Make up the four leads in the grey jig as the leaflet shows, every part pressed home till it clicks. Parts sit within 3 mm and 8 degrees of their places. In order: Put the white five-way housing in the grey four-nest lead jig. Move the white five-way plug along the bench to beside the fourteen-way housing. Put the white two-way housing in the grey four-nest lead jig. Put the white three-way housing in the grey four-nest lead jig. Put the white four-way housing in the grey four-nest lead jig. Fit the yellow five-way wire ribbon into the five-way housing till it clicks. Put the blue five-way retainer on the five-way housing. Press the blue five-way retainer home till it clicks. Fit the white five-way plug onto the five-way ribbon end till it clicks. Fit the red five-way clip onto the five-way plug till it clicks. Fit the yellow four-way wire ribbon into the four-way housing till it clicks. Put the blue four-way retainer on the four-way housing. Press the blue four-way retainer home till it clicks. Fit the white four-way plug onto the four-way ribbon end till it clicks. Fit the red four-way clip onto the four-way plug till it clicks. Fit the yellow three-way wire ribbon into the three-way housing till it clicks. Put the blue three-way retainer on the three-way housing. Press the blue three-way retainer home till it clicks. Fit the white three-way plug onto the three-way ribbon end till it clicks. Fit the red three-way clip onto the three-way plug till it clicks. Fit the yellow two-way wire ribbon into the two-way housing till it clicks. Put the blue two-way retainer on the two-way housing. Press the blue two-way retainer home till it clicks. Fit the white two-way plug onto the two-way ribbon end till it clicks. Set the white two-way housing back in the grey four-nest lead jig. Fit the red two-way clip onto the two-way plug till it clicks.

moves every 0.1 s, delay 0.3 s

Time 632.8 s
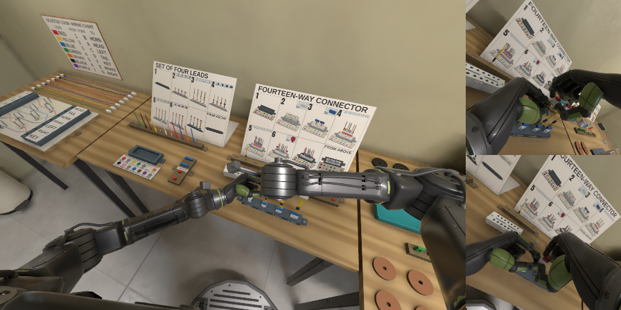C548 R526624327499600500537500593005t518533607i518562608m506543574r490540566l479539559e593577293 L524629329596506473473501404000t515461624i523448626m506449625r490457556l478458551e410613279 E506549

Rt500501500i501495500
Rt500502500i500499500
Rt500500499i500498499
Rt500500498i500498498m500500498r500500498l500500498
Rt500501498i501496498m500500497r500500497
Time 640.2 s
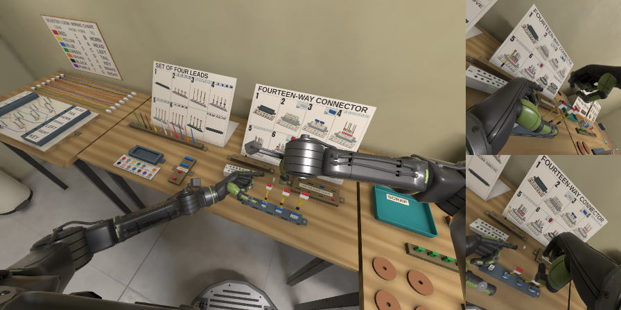C548 R535613331500600500537500593007t518531606i518563608m506544574r490540566l478539560e602569290 L518629331596506473473501404067t515508624i517395624m506457579r490460566l479461559e406610279 E506549

hold
hold
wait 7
Le499496506
Le498492510
Le497491511
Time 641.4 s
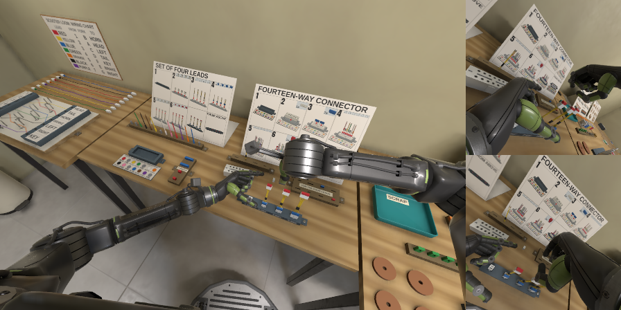C548 R535613331500600500537500593007t518531606i518563608m506544574r490540566l478539560e602569290 L518629331596506473473501404072t515512623i515395624m506456574r490460566l479461559e406610279 E506549

Le498491511
Le498491511
Le499490511
Le499489512
Le499488513
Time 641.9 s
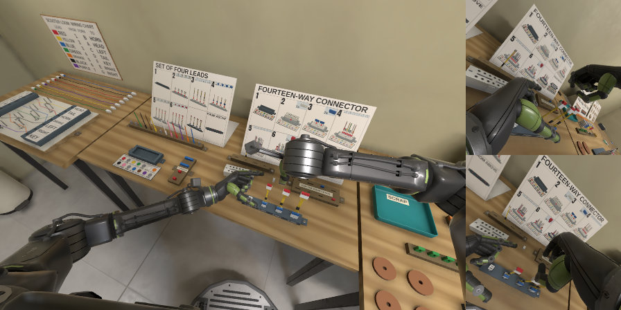C548 R535613331500600500537500593007t518531606i518563608m506544574r490540566l478539560e602569290 L518629331596506473473501404072t515512623i515395624m506456574r490460566l479461559e404606284 E506549

Le500488514
Le500487515
Le501485516
Le502484517
Lt500498501i500504501e503482518
